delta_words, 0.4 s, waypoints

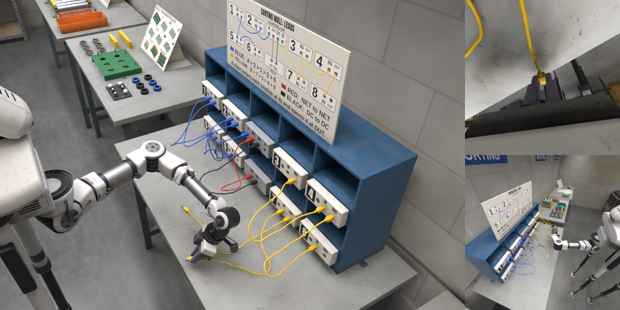R -130 1132 861, -51 86 -1, 1 -1 -100, 14. Base. Camera 1173, 0 62 78, 100 0 0

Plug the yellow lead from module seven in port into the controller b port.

R right 10 up 158 away 22 ccw 22 tipright 1 close 14 B500500500
